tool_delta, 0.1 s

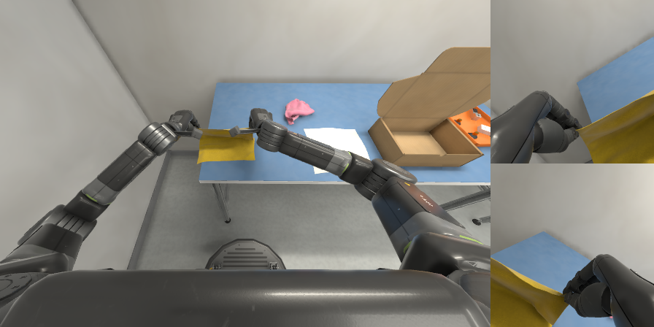R 28 467 483, -15 91 40, -1 -40 92, 0, tips 15 46 123, 21 53 126, 4 48 126, -12 47 122, -27 49 109. L -195 467 473, 15 90 40, 1 41 -91, 0, tips 14 -49 122, 23 -52 126, 5 -46 124, -13 -47 121, -27 -49 109. Base. Head 0 54. Camera 1373, 0 84 55, 100 0 0

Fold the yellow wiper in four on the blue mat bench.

R500475502491500499500t505538476i498474487m501486492l500500500 L500525502509501502500t506465476i495526487m500510494r500500500l500500500 B500500500 E500499
